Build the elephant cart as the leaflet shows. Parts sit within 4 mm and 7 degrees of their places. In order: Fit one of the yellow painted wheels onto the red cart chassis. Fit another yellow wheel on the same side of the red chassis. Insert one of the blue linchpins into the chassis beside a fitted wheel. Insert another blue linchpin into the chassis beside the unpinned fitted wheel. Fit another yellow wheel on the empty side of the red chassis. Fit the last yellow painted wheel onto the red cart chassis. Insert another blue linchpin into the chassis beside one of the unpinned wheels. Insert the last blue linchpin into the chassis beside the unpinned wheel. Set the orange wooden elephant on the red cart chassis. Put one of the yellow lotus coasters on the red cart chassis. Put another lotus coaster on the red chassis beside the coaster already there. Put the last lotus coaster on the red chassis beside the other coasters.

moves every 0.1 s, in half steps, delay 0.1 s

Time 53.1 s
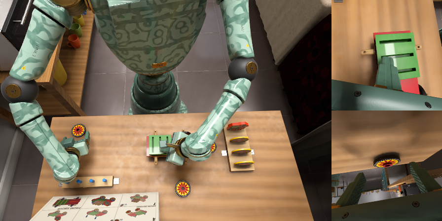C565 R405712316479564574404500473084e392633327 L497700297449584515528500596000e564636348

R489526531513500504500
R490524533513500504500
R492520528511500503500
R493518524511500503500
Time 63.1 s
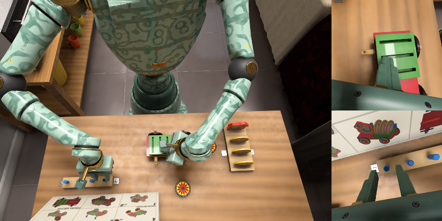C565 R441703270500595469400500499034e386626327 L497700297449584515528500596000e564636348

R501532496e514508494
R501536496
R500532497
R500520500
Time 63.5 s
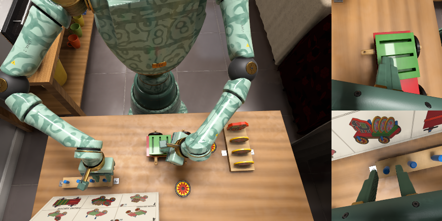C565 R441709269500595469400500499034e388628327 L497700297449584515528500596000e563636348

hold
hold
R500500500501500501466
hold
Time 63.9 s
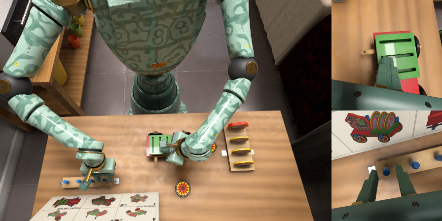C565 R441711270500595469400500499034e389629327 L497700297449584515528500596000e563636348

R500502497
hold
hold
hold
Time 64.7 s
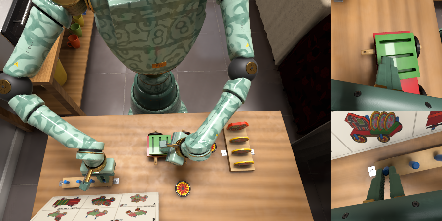C565 R441711270500595469400500499011e389629327 L497700297449584515528500596000e563636348

hold
hold
hold
R501482499
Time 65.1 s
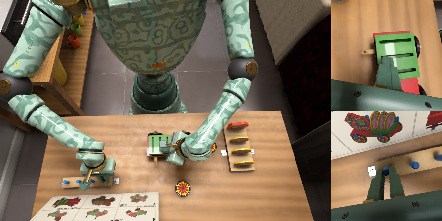C565 R441711270500595469400500499011e389629327 L497700297449584515528500596000e563636348

R499462499
R484452499
R475448503
R499446524
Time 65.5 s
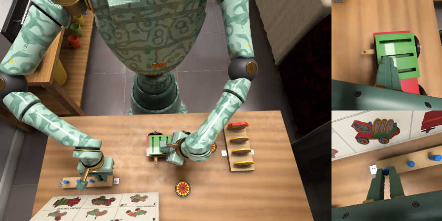C565 R439702270500595469400500499011e384624328 L497700297448584515528500596000e563636348

R534450551
R560462562500498500500
R574478565
R581488563
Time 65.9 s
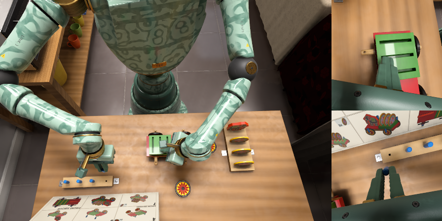C565 R445693279500595469400500499011e383622328 L497700297449584515528500596000e563636348

R582488562e549512470
R581488561e556510469
R581490561
R579490562
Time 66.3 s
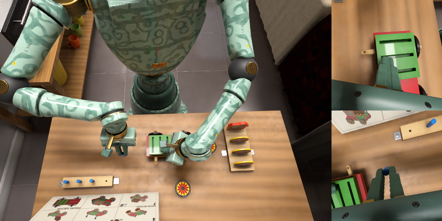C565 R464690293500595469400500498011e393625322 L497700297449584515528500596000e564636348

R581490561
R584494558
R585498553
R585506551
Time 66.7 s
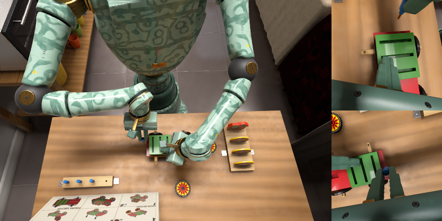C565 R484688308500595469400500498011e415629315 L497700297449584515528500596000e564636348

R588510548501498499500
R591516542
R591522536
R589528529500500500500
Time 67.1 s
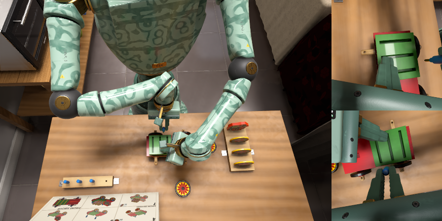C565 R502690317500595469400499498011e432632315 L497700297449584515528500596000e564636348

R582530522
R559528514
R535526504
R516522499
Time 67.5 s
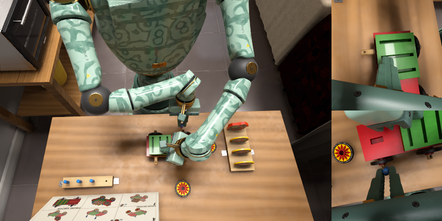C565 R520697322499595469400499498011e451637321 L497700297448584515528500596000e564636348

R503516497
R499508496
hold
hold
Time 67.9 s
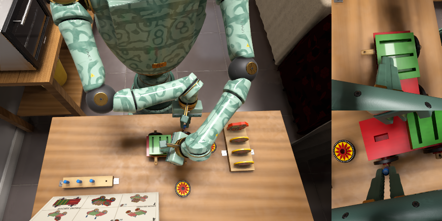C565 R521700322500595469400499498011e451638322 L497700297448584515528500596000e564636348

hold
hold
hold
hold
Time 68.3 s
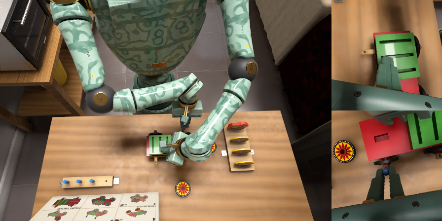C565 R521700322500595469400499498011e451638322 L497700297448584515528500596000e564636348

hold
hold
hold
R501506499
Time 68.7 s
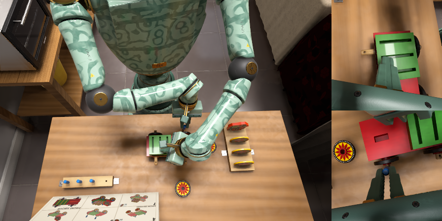C565 R521700322500595469400499498011e451638322 L497700297448584515528500596000e564636348

R501512499500500497500
R499514499
R499512499
R500514500
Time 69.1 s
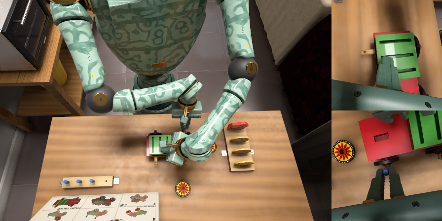C565 R521702322501595469400501498011e450639322 L497700297448584515528500596000e564636348

R500518500
R500520500
R499524499
R499530499
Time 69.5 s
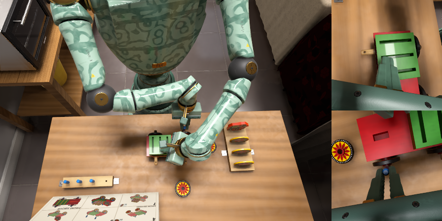C565 R521704322501595468400501498011e451641324 L497700297449584515528500596000e564636348

R499530499
R499522499
hold
R499510501
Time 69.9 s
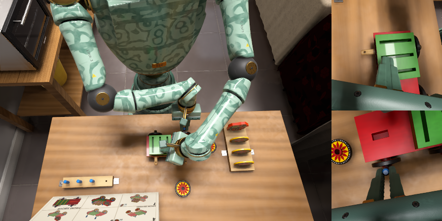C565 R521706322501595468400501498011e451642324 L497700297449585515528500596000e564636348

R499502501
hold
hold
hold
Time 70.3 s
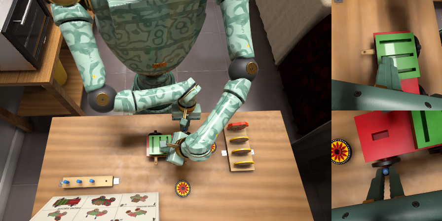C565 R521706322501595468400501498011e451642324 L497700297448584515528500596000e564636348

hold
hold
hold
hold
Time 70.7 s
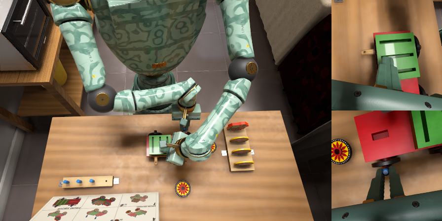C565 R521706322501595468400501498011e451642324 L497700297448584515528500596000e564636348

hold
hold
hold
hold
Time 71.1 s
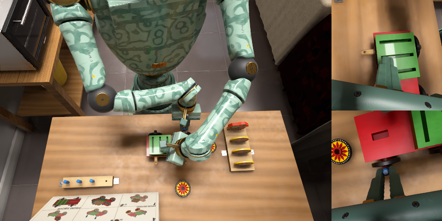C565 R521706322501595468400501498011e451642324 L497700297448584515528500596000e564636348

hold
hold
hold
hold
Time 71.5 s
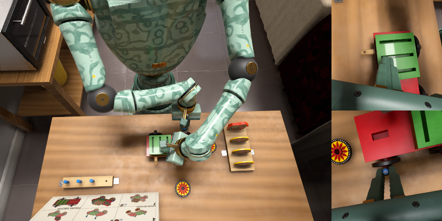C565 R521706322501595468400501498011e451642324 L497700297448584515528500596000e564636348

hold
hold
R500498500
hold
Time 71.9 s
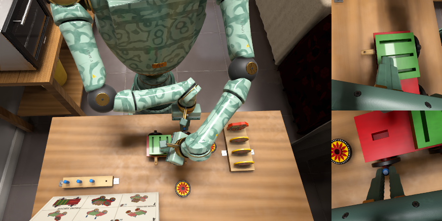C565 R521706322501595469400501498011e451642324 L497700297448584515528500596000e564636348

R500496500
hold
hold
hold
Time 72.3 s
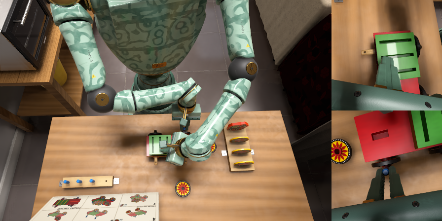C565 R521706322501595469400501498011e451641324 L497700297448584515528500596000e564636348

R500500500500500500515
hold
hold
hold
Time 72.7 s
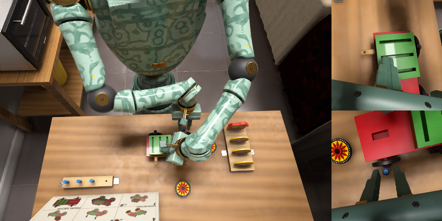C565 R521706322501595469400501498026e451641324 L497700297448584515528500596000e564636348

R497490497
R493470496
R476458490
R449454483
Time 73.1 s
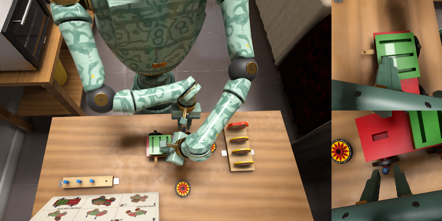C565 R520702322501595469400501498026e448639321 L497700297448584515528500596000e564636348

R425454476
R415456472
R411458468501502501508
R409462464
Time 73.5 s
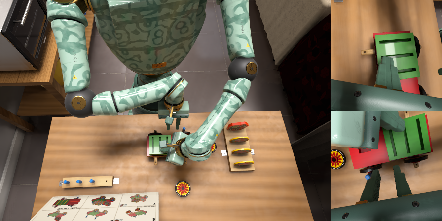C565 R504691317502595469400501498028e430633315 L497700297448584515528500596000e564636348

R407468461
R407476458
R407482455
R405486451
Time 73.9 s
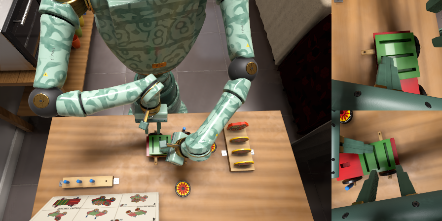C565 R486685310502595469400501498034e414628315 L497700297448584515528500596000e564636348

R409492449
R409498449
R411500448
R411500448
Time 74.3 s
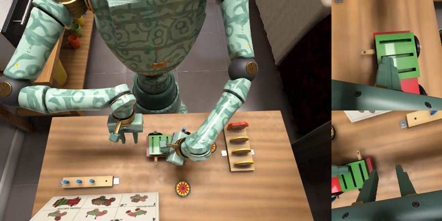C565 R463683298501595469400501498034e388622323 L497700297448584515528500596000e564636348

R411500448
R411500448
R409500447
R411500448
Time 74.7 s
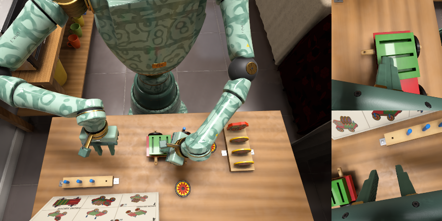C565 R443683287501595469400501498034e375616333 L497700297448584515528500596000e564636348

R412502449
R409502447
R419514445
R436534445
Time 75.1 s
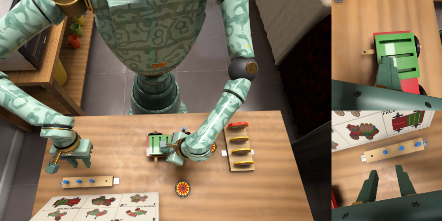C565 R423683276501595469400501498034e369613339 L496700297449584515528500596000e564636348

R474554458e516516487
R525568480e535530470
R557566497
R561556507
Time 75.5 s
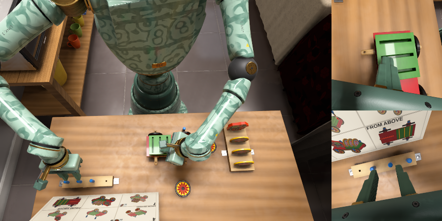C565 R421696269501595469400501498034e374619334 L496700297449584515528500596000e563636348

R545540508
R524526504
R508516500
hold
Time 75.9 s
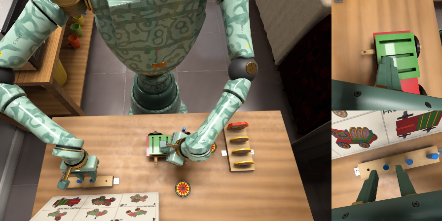C565 R429703270501595469400500498034e379623332 L496700297448584515528500596000e563636348

R501502499
hold
hold
R500516494
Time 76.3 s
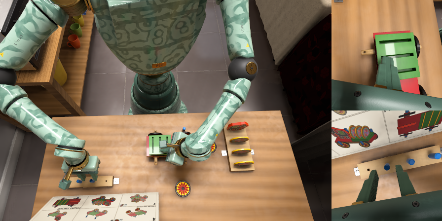C565 R429704270501595469400501498034e379623332 L496700297448584515528500596000e563636348

R500530492501502501500
R500532494
R500528497
R500518497
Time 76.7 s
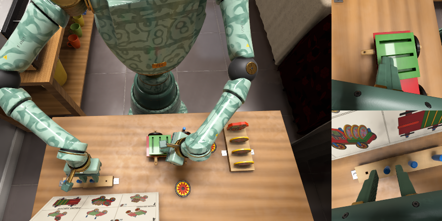C565 R429709269500595470400500499034e382626331 L496700297448584515528500596000e563636348

hold
R499502499
R500500500500500500466
hold
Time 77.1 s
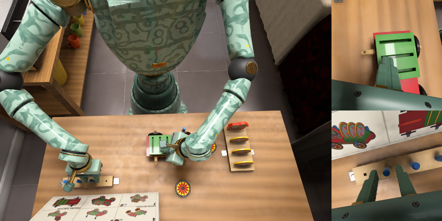C565 R429711269500595470400500499034e382627331 L496700297448584515528500596000e563636348

hold
hold
hold
hold
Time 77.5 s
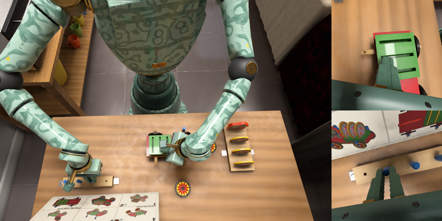C565 R429711269500595470400500499011e382627331 L496700297448584515528500596000e563636348

hold
R499482499
R500462500
R509448506
